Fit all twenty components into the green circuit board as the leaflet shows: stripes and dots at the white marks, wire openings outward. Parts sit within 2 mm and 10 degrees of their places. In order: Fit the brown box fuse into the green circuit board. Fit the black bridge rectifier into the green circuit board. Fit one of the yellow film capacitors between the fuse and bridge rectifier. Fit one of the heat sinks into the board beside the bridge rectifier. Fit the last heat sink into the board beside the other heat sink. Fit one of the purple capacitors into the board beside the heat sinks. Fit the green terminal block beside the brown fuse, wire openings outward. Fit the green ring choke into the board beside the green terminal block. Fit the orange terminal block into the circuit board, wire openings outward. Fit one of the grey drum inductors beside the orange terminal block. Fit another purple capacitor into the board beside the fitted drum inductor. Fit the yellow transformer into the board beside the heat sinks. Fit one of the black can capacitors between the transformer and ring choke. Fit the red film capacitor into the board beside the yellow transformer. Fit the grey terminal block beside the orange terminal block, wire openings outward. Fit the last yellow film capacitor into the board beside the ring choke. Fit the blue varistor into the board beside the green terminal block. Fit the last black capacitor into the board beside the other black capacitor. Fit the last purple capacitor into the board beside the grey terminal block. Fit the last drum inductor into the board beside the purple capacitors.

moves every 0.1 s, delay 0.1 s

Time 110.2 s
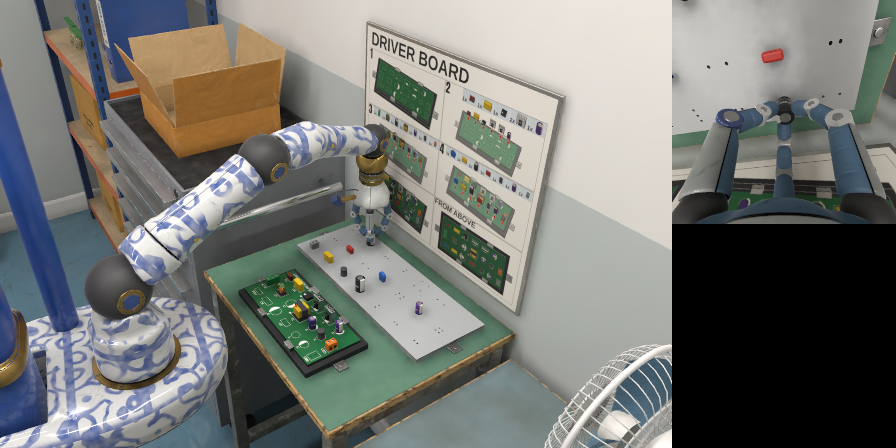C532 R519706565502600501512498599019t500484647i516509647m485509647e463626507

R500496500i496498498m505497498
R499490499
R495481493
R489476485
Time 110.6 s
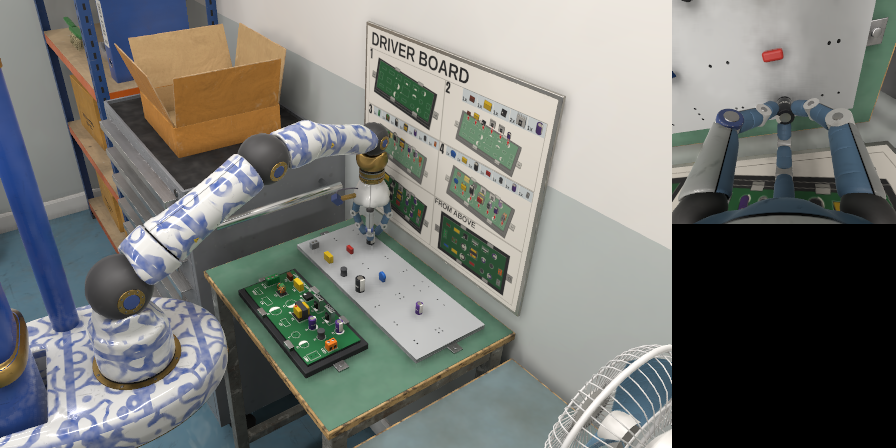C532 R518704565502600501512498599018t500485647i516509647m485509647e463625506

R479477472
R470484461
R465491454
R463497452
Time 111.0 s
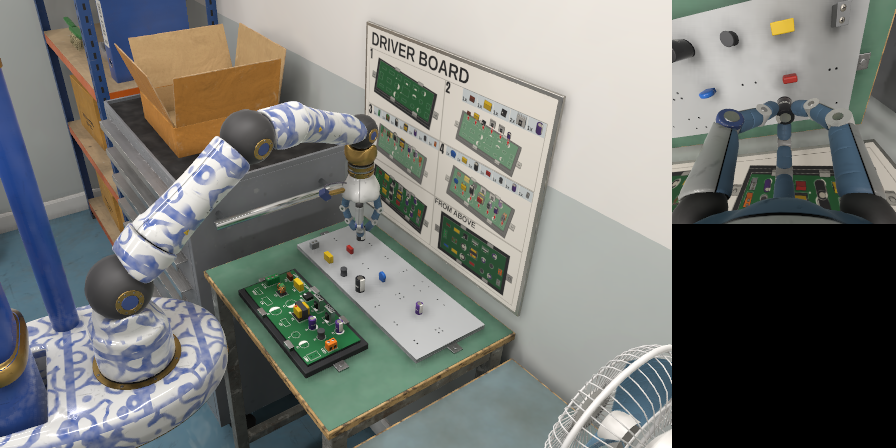C532 R510696554503600502513498599018t500485647i516509647m485509647e456608497

R462499452m504496498
R462499452
R463500452499500502500
R463500452
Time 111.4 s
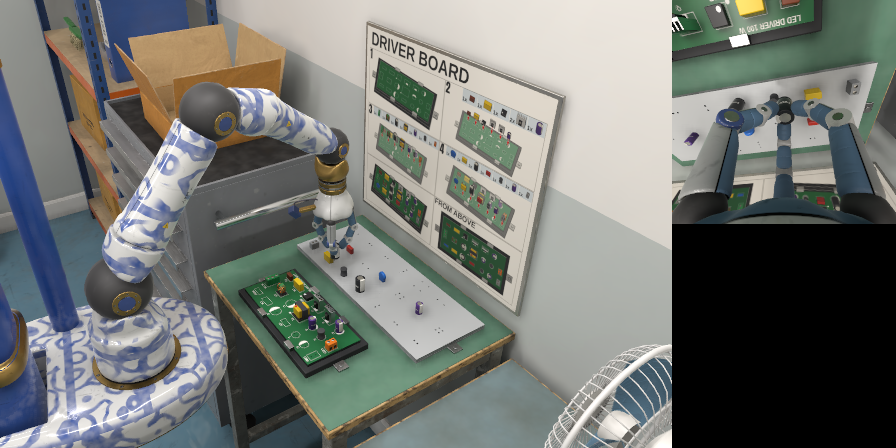C532 R494695534503600502513497599018t500485647i516509647m485509647e444591483

R464500452
R464501453
R470507461499499502500
R478513472
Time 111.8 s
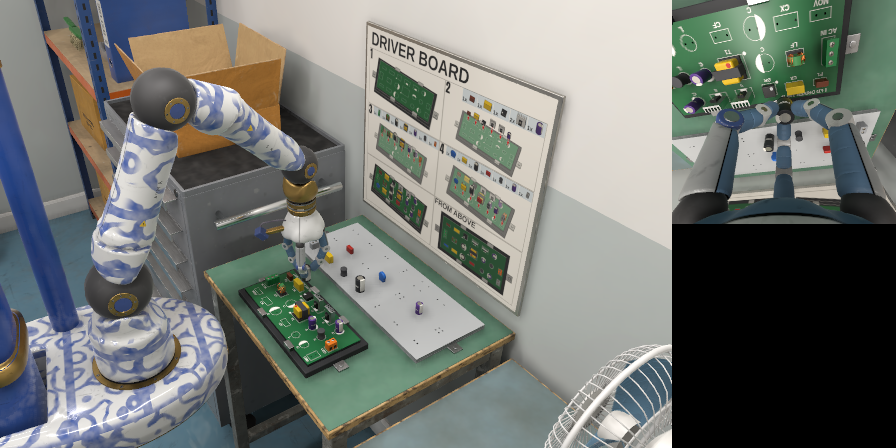C532 R479696514502600502513498599018t500485647i516509647m485508647e430582471

R489515485
R496512494
R499507499
hold
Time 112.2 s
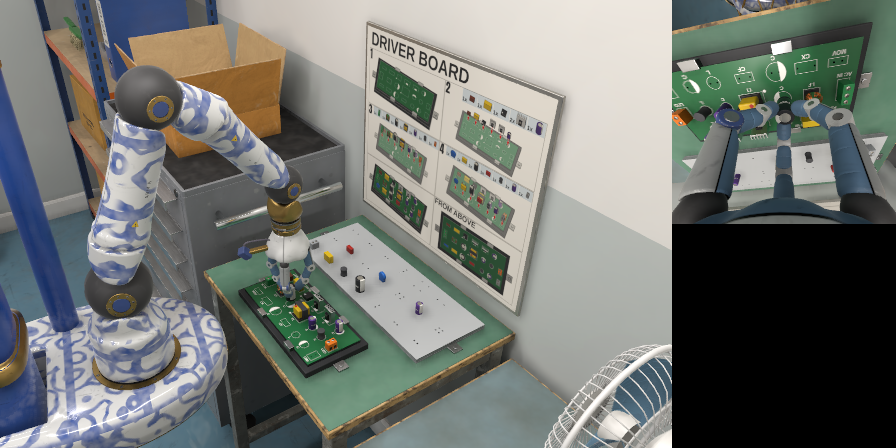C532 R473701506501600502512498599018t500485647i516509647m485508647e427581469

hold
hold
R501500499500502500500
R501501498500504500500
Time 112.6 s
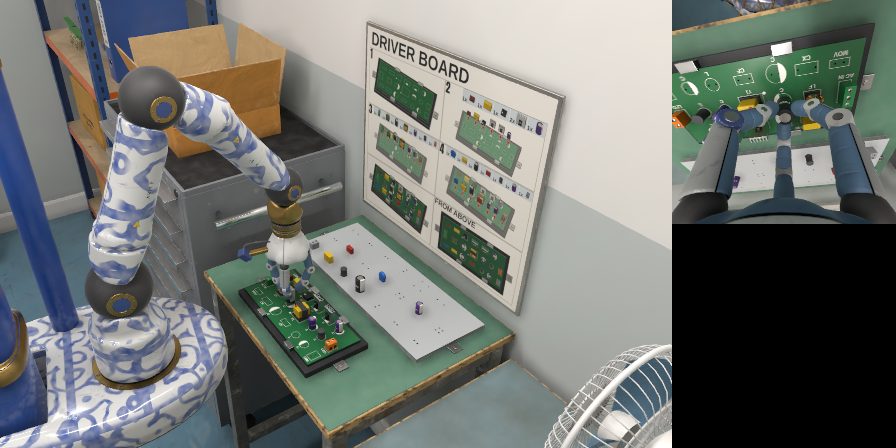C532 R472702506500600501512499599018t500485647i516509647m485508647e428581470

R501502499
R500503500
R500504500
R500504500
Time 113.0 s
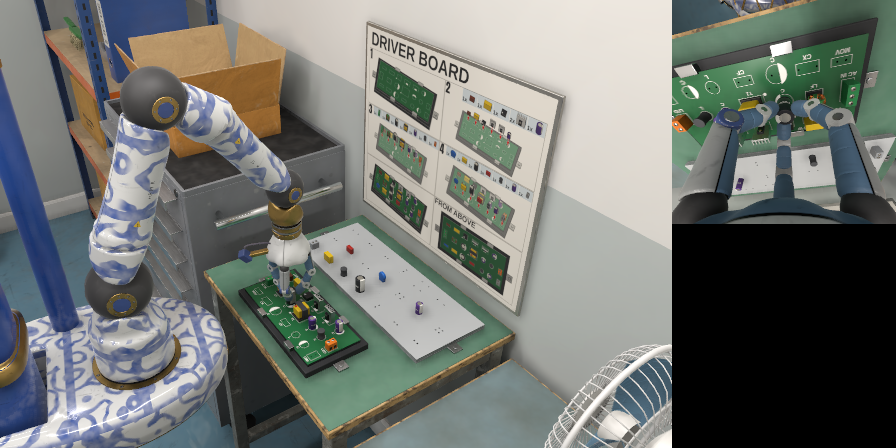C532 R473703506500600501516499599018t500485647i516509647m485508647e429581470

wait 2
R500500500
hold
Rt500503498i496499498m503497498
Rt500501500i499500500m501499500
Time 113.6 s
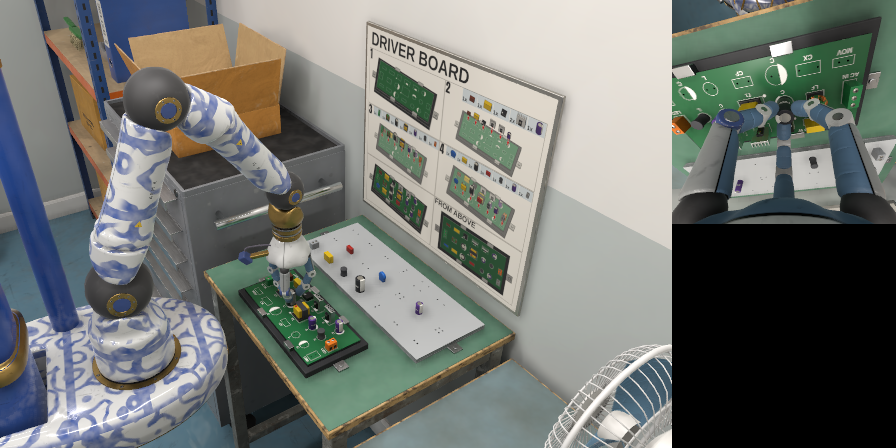C532 R473704506500600501516499599018t500484647i516509647m485508647e429582470

Rt500499500i501500500m499500500
Rt500499500i502500500m499501500
Rt500498500i502501500m498501500
Rt500497500i502501500m498501500
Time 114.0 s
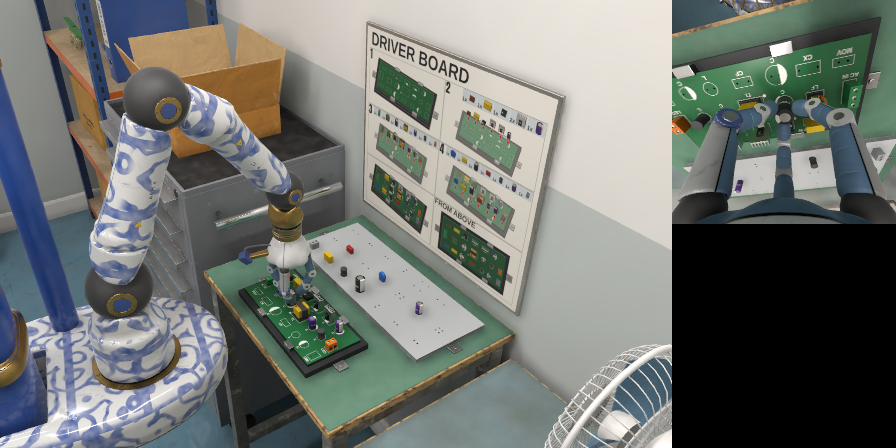C532 R473704506500600501516499599021t500483647i517510647m484509647e429582470

Rt500495500i503502500m497502500
Ri502501500
Rt500498499i501500500m499501499
hold
R500498500
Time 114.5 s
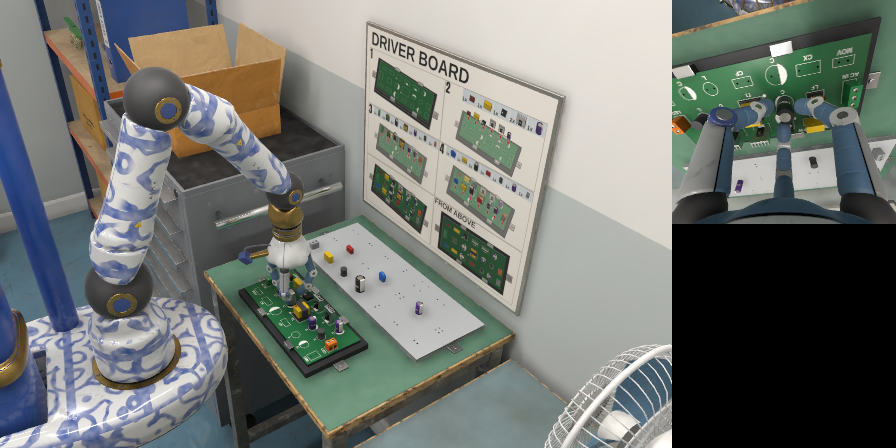C532 R473704506500600501516499599028t500478647i519511647m481511647e429582470

R500490500
R502482502500498500500t500503500i497499500m502499500
R510483516500489500500t500502499i496498499m503498499
R519489531500478500500t500503499i495498498m504498498
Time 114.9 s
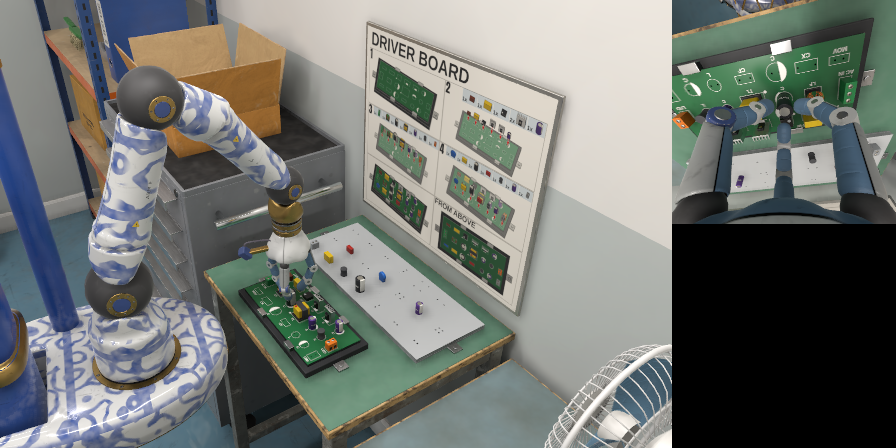C532 R473700506500600501515499599027t500479646i519510647m481511646e427581469

R524496539500468500500t500500501i499500500m500500501
R525499540501463500500t500502500i497498499m502499499
R525500540501459499500
R525500541501457499500t500501500i500499500m501500500
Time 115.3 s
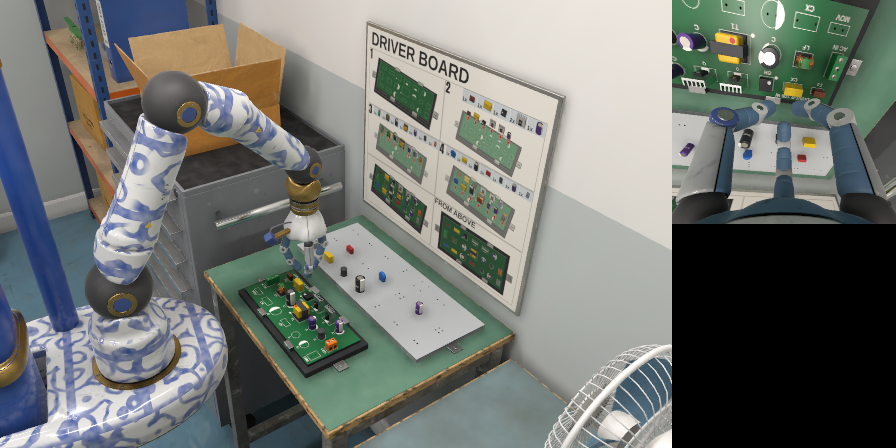C532 R482697521499600501473499596021t500481647i515509646m484509646e437585474

R525499541501456499500t500502499i498499499m502499499
R525500540501456498500t500500501i501501501m499501501
R525500540501457498500t500499500i502502501m499500501
R525501540501458498500
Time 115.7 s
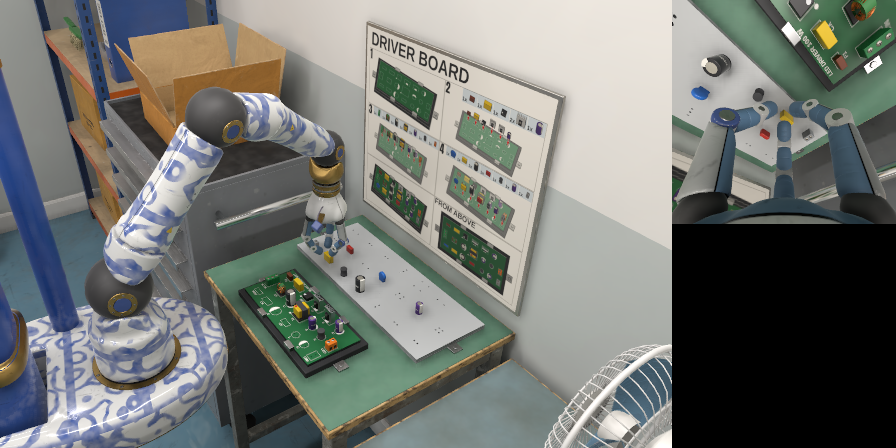C532 R493697538500600501420499560017t500483646i514508645m485509645e450595481

R524508538501461499500t500499500
R521515535500466499500
R515520525501476499500
R507520513501487499500
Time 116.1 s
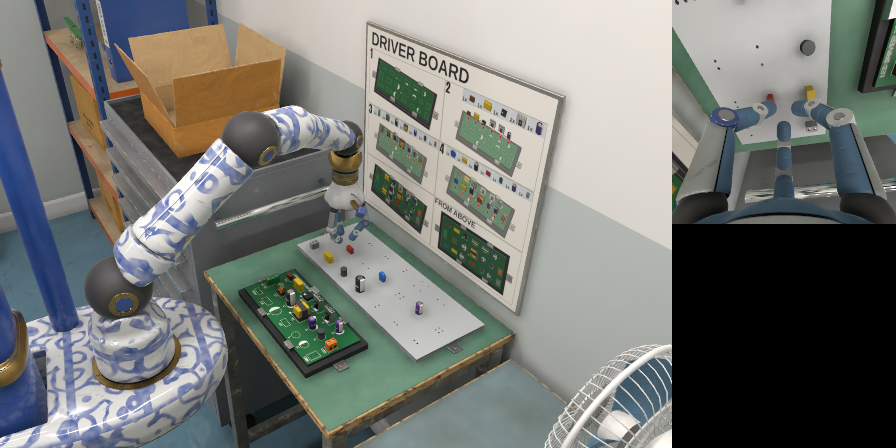C532 R503700554500600500400500507021t500481646i516509646m484509646e462609490

R503512503501495499500
R501504501
hold
hold
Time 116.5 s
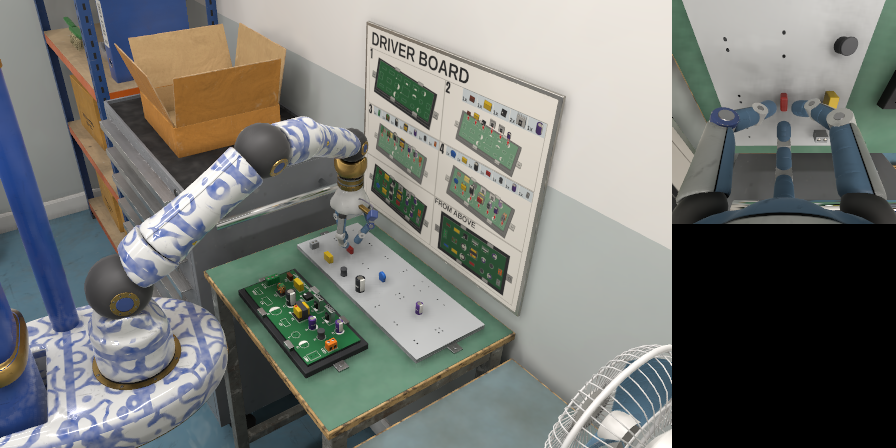C532 R505705557500600501400500495021t500481646i516509646m484509646e465614493

R500505500500500499500
R500511499
R500512499
R500509500t500502500i499499500m502499500
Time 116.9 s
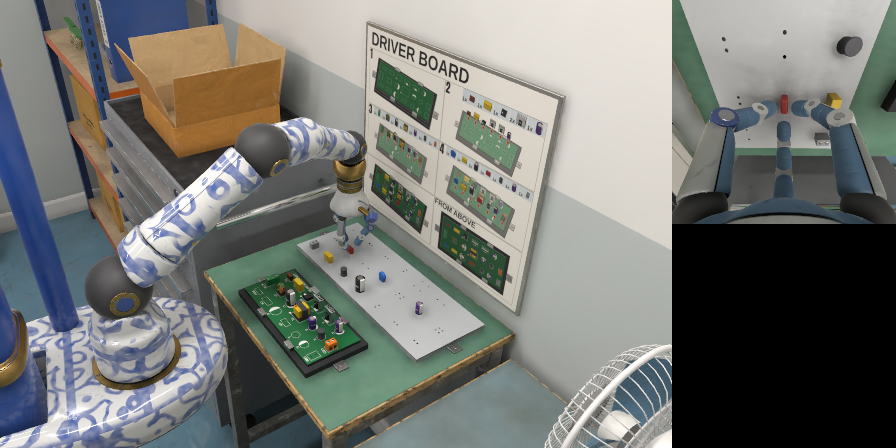C532 R505707557501600501400501495021t500481646i516509646m484509646e465615493

R500504500t500504500i497498500m504498500
Rt500504500
Rt500504500i496498500m504498500
Rt500504500i496498500m504498500
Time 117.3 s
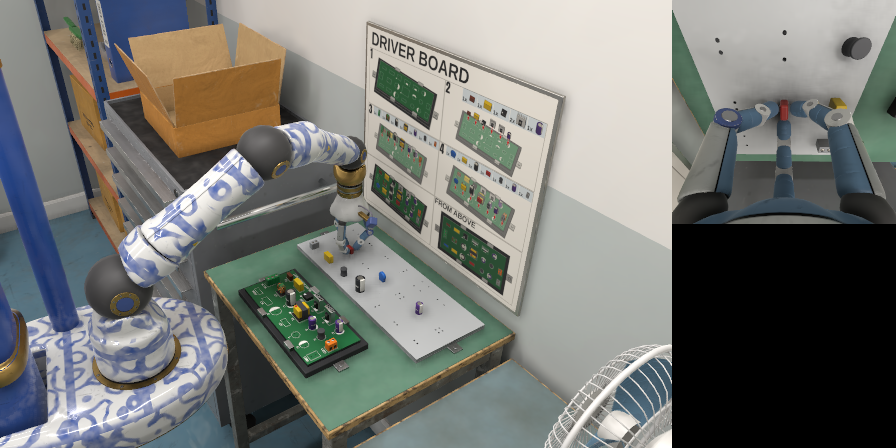C532 R505710557501600501400501495015t500485646i514508646m487508646e465616493

R500500500t500504500i496498500m504498500
Rt500501499i499499499m501499499
Rt500503498i496497497m504497497
R500499500
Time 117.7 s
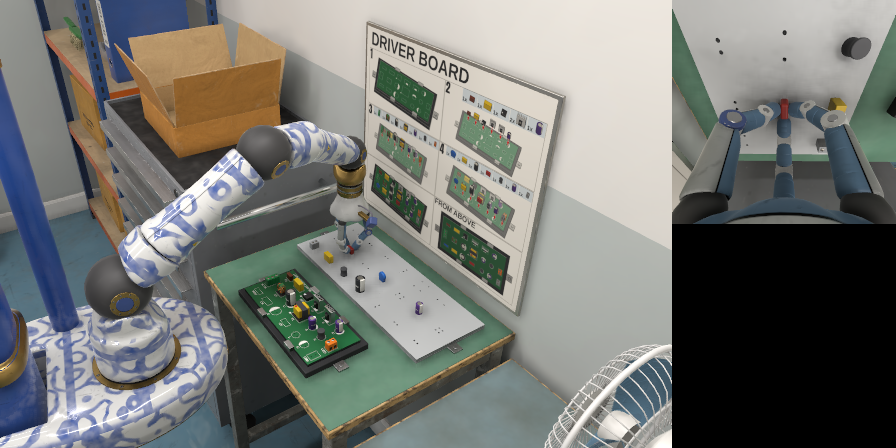C532 R505710557501600501400501495011t500487647i512507647m489507647e465616493

R500495500i497498498m504498498
R499490499
R497481494m503499499
R493473487
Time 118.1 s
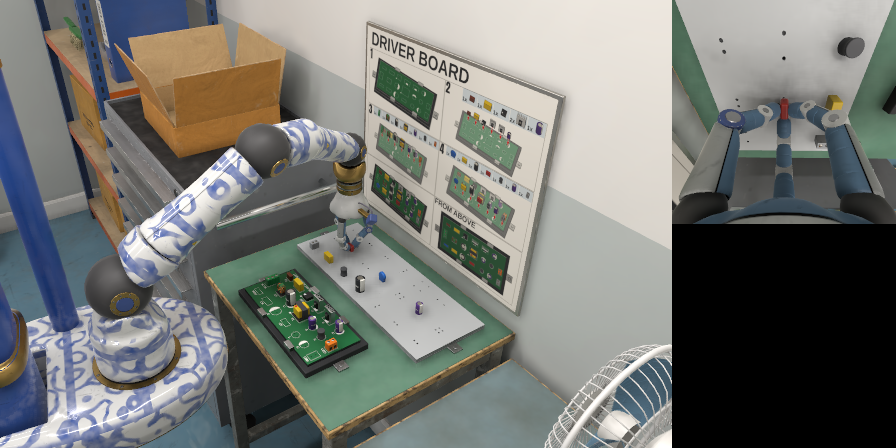C532 R505707557501600501400501495010t500487646i512507646m489506646e465615493

R486470472501500499500
R478474458502500498500
R472483447502500498500
R470493444501500499500
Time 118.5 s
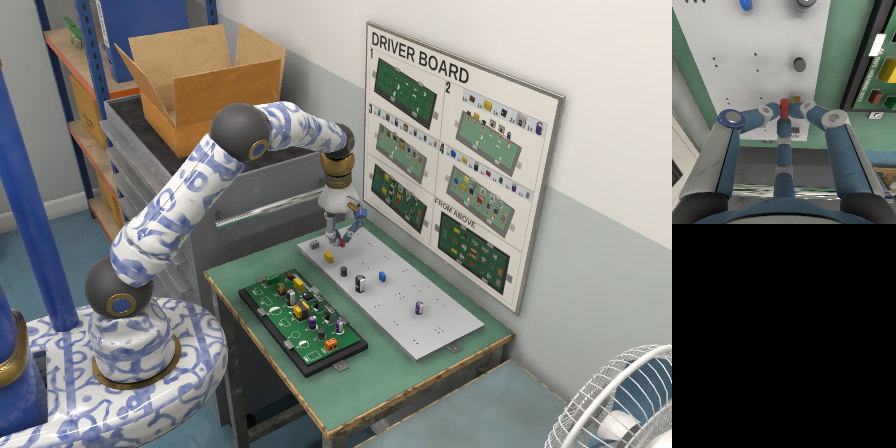C532 R498696544504600503400504496010t500487646i512507646m489506646e458601482

R469498443501500499500
R469499442501500499500
R469500442501500499500
R469501442501500499500
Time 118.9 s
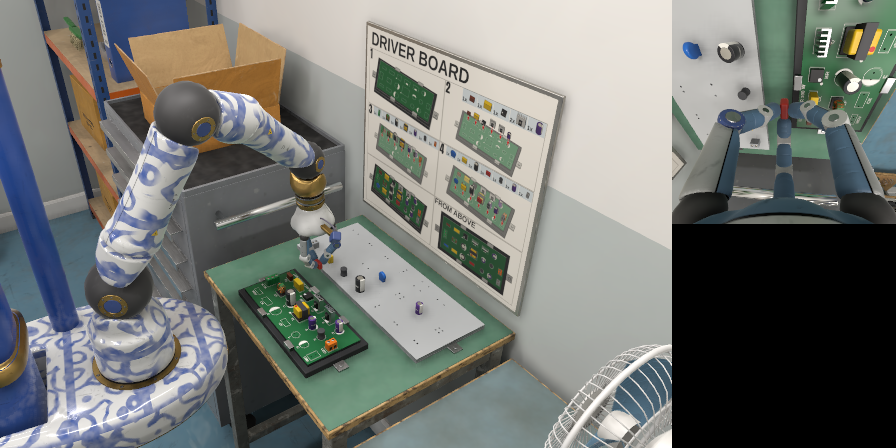C532 R485695520507600506400507496010t500487646i512507646m490506646e441586467

R469504443500500498500
R471508446500500498500
R478516458
R485522472500500500500
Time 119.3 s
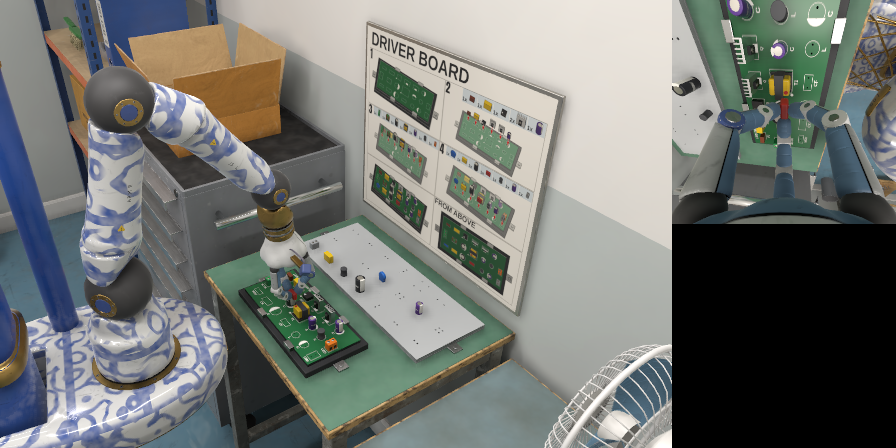C532 R472698497511599508401511496010t500487646i512507646m490506646e419578461

R492520485
R497513495
R500506499
R500502500
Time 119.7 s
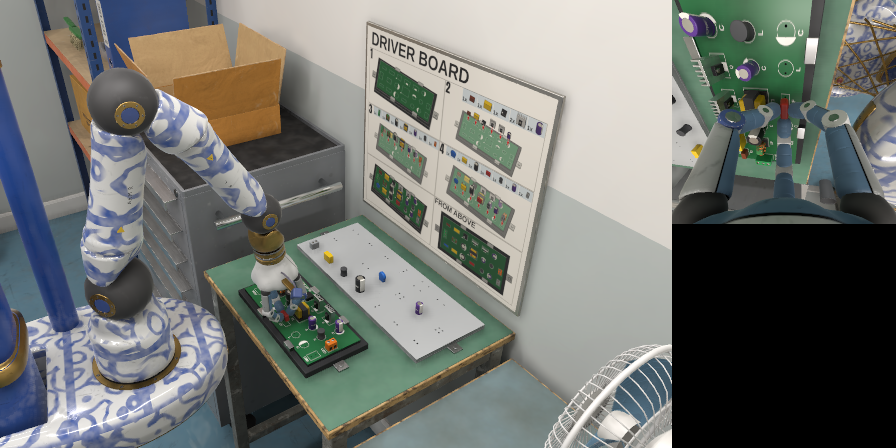C532 R470705492510599508401511496010t500487646i512507646m490506646e421579460

hold
hold
R499501501
R498503502
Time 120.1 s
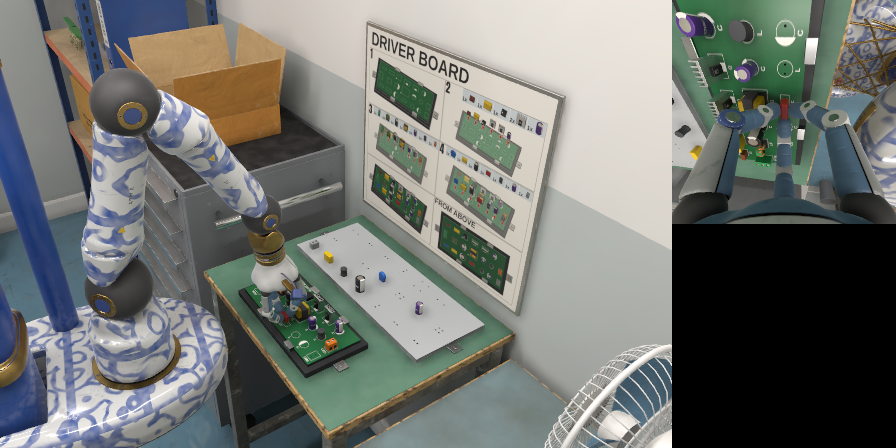C532 R470705491510599507401511496010t500487646i512507646m490506646e421579460

R498503502
R499503500
R500504499i498497499m502498499
R500504500
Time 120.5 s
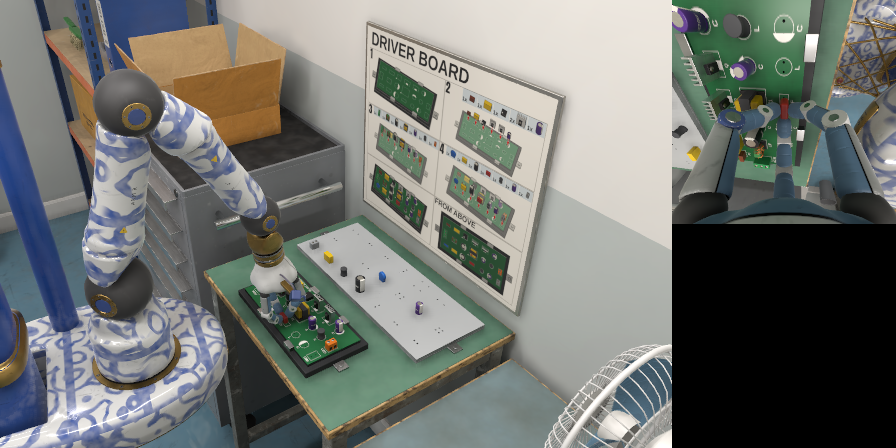C532 R469707492510599507401511496010t500487646i512507646m490506646e423579460

hold
hold
hold
R500498500
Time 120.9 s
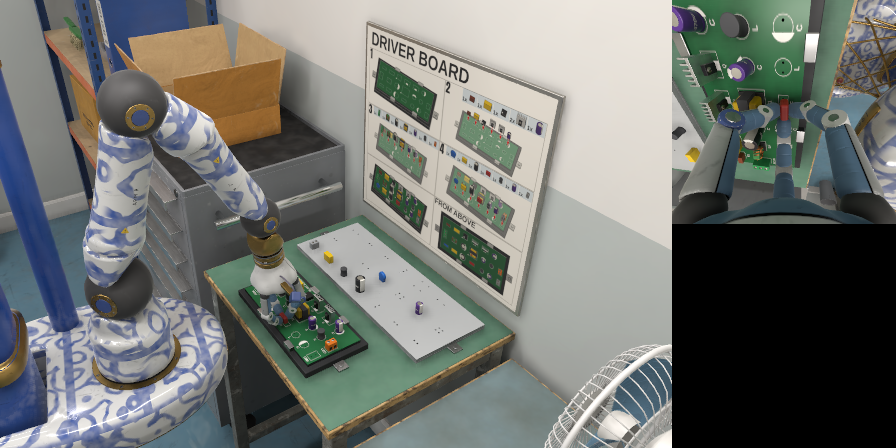C532 R469707492510599507401511496009t500487646i512507646m490506646e424579460

R500495500
R501495500
R501496500499500501500
R501499500
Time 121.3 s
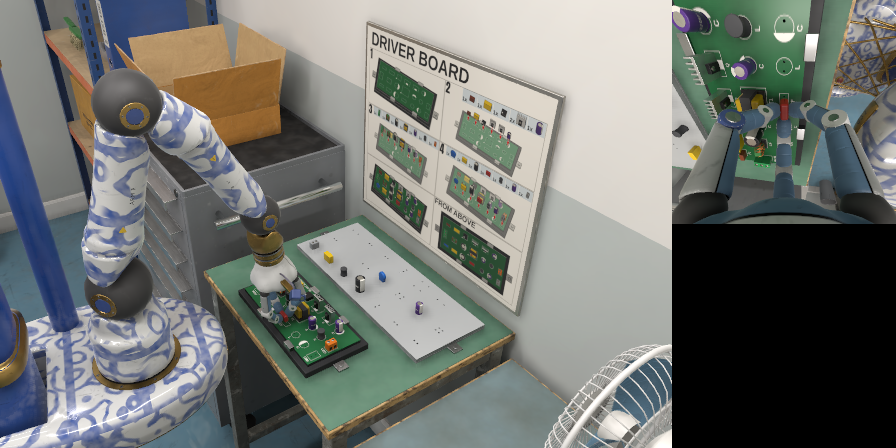C532 R469706492510599507401511496009t500487646i512507646m490506646e422579460

R501501501
R500502500
R500501500
hold
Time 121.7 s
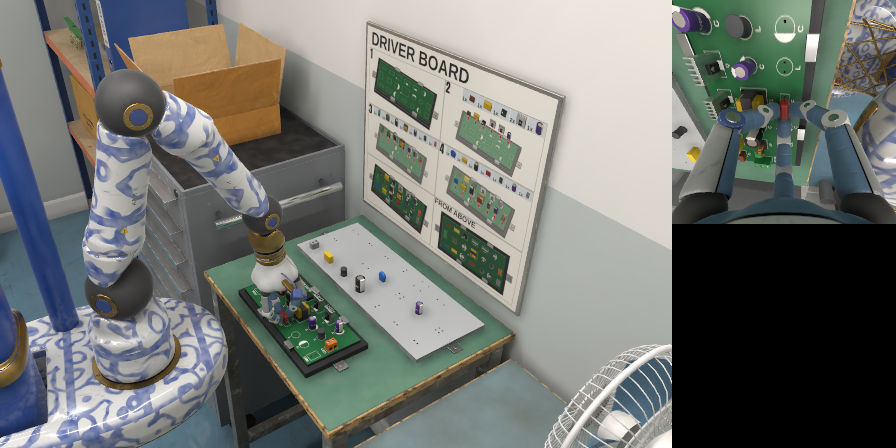C532 R469706492510599506401510496009t500487646i512507646m490506646e423579460

hold
R500500500500501500500
R500501500
R500503501i497497498m502499499
R500503500
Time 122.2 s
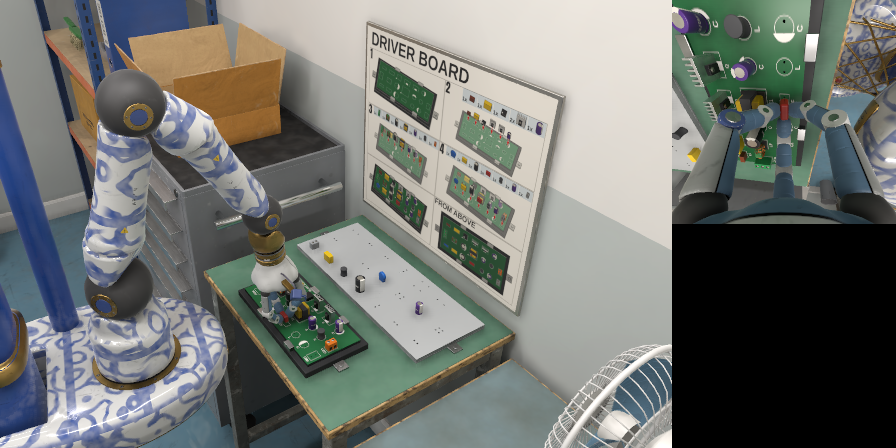C532 R469706492510599506401510497009t500487646i512507646m490506646e423579460

R500503500
hold
R500501500
hold
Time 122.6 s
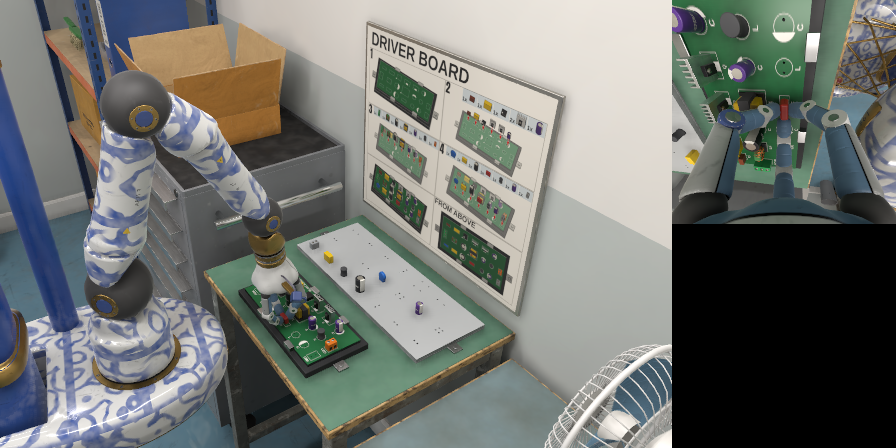C532 R469708492510599506401510497009t500487646i512507646m490506646e425580460

hold
R500501500
R500502500t500502499m501500500
Rt500501500i499499500
Rt500499500i501500500m499500500
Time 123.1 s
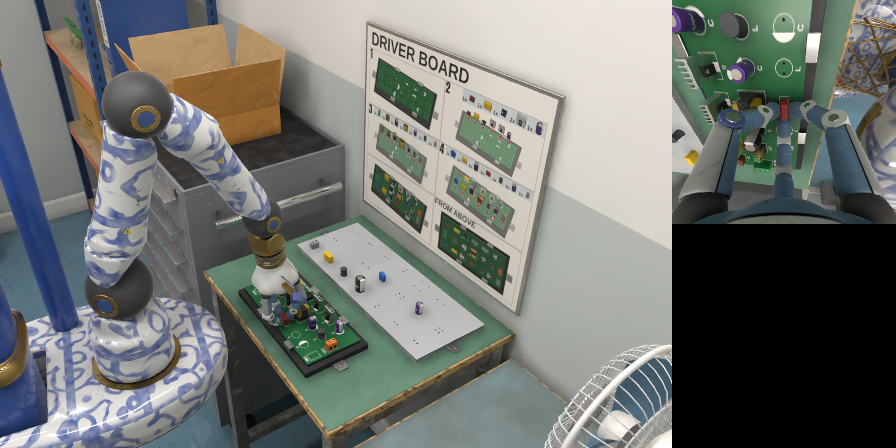C532 R469708492510599506401510497009t500487646i512507646m490506646e426580460

Rt500499500i501501500m499501500
Rt500498500i502501500m498501500
Rt500498500i502501500m497501500
Rt500498500i502501500m498501500
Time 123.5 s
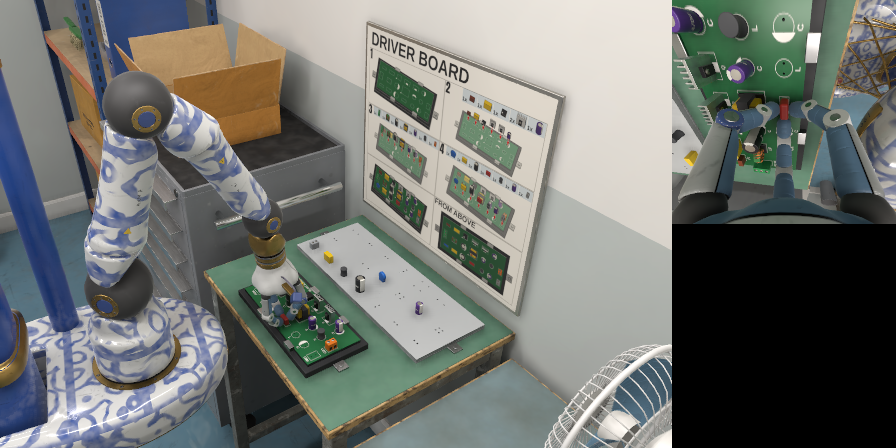C532 R469708492510599506401510497013t500485646i513508646m488507646e426580460

Rt500498500m497502500
R500499500
R500491500
R501481504t500497500i502501500m497502500
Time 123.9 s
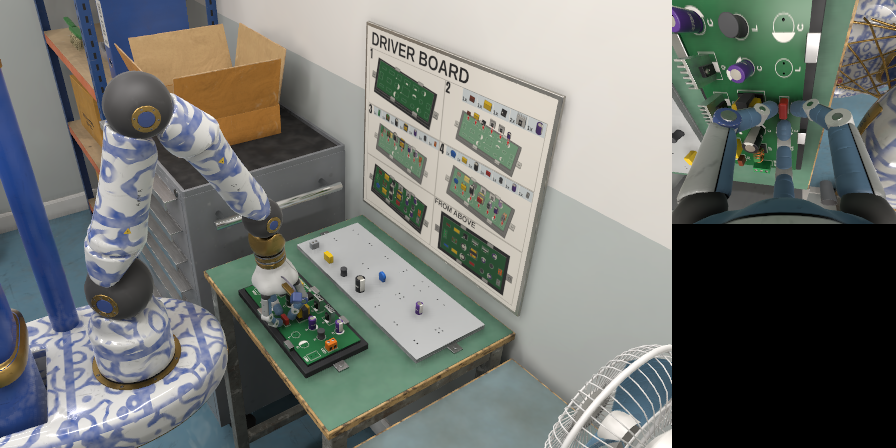C532 R469708492510599506401510497018t500483646i515508646m485508646e426580460

R503475517500497501500t500496500i503502500m497502500
R507475532500493502500
R511483546499490502500
R512492555499488502500
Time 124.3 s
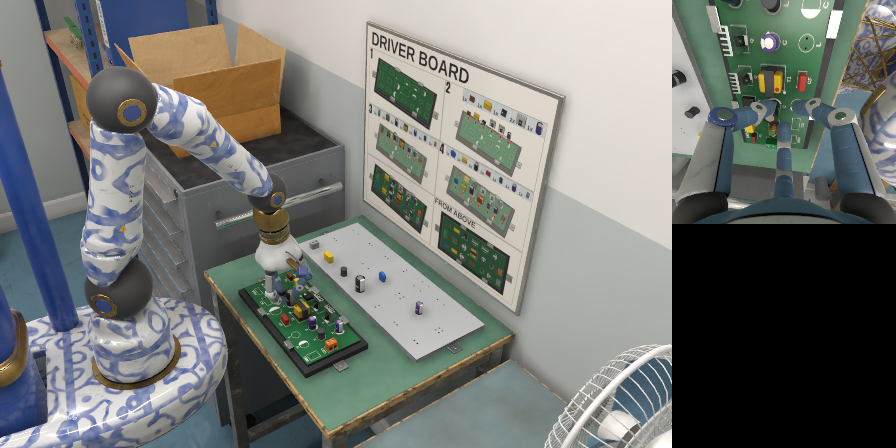C532 R471698502508599506401509490025t500479646i517510646m483510646e420578461

R513498559499487502500
R513500560499486502500
R512500560499486502500
R512501560499486501500
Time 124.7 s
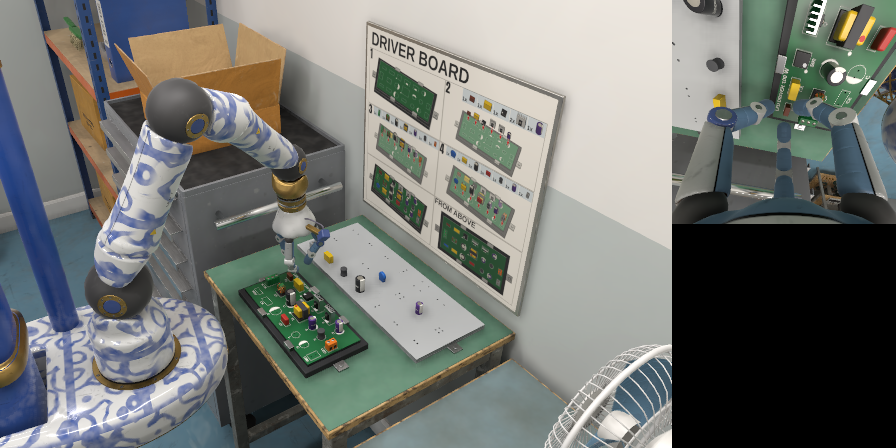C532 R477697527503600505405504471025t500479646i518510646m482510646e438585466

R512501560498487500500
R512502558498487500500
R511508553499489500500
R510515544499491500500
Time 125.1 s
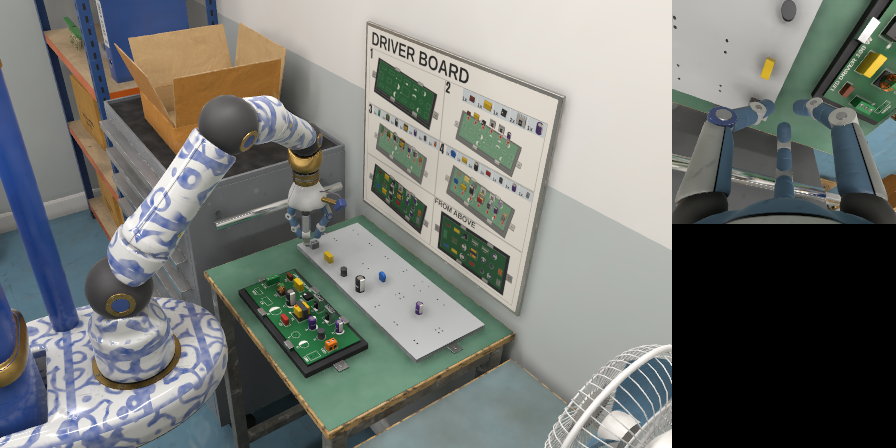C532 R482697552501600501412501453025t500479646i518510646m482510646e453597481

R506519529500494500500
R503520514501497500500
R501512504
hold
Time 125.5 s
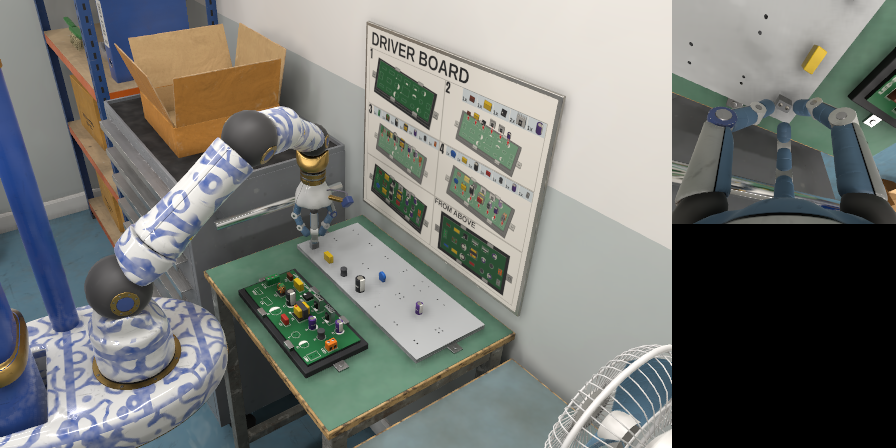C532 R484705562500600500416500446025t500479646i518510646m482510646e460608492

hold
hold
R501505499500499500500
R500510499
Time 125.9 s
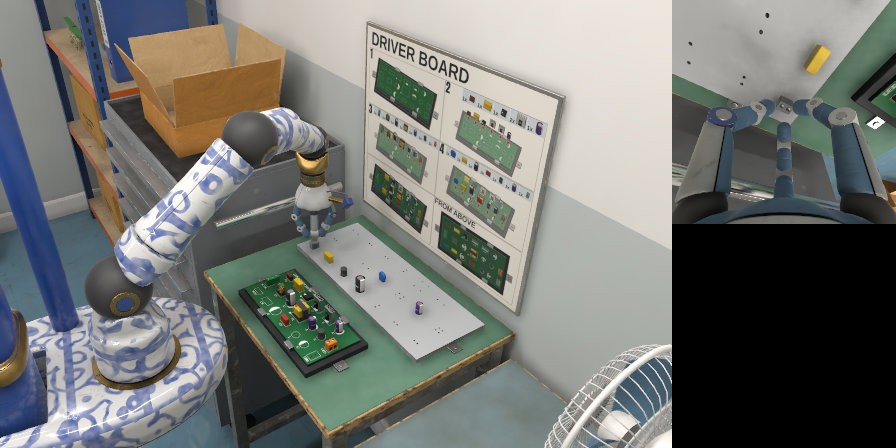C532 R484706562500600501416501446025t500479646i518510646m482510646e460609492

R500511500
R500509500t500502500i499499500m502499500
R500505500t500505500i497498500m504498500
hold
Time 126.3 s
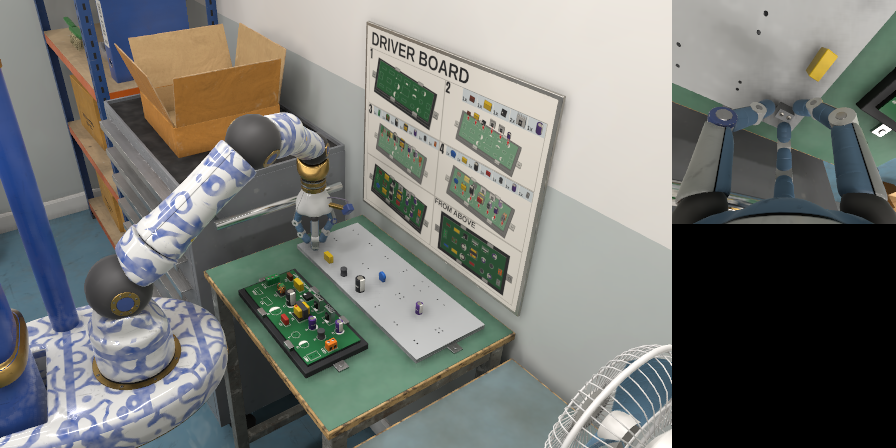C532 R484710562500600500416500446024t500480646i517510646m483510646e461610493

Rt500505500i496498500m504498500
Rt500505500i496498500m504498500
Rt500505500i496498500m504497500
Rt500501499i498499499m502498499
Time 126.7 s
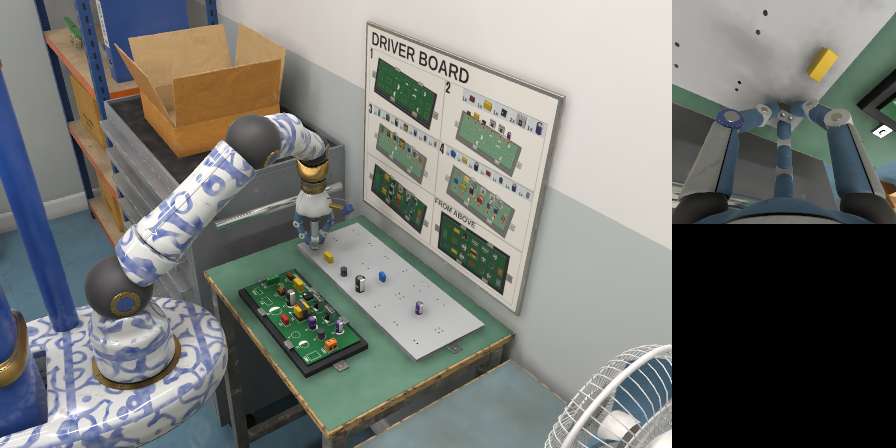C532 R484710562500600500416501446015t500486647i514508647m486508647e461611493

Rt500502498i496498497m504498497
R500499500
R500495500i497498498
R500490499500501500500
